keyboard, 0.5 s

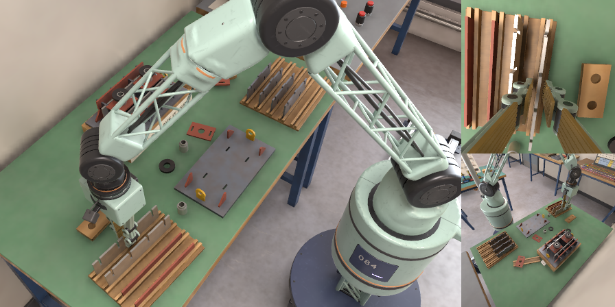R -229 1111 575, 0 100 0, -77 0 63, 19. Base. Camera 2001, 3 80 60, 100 -3 0

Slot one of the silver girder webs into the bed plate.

> x17
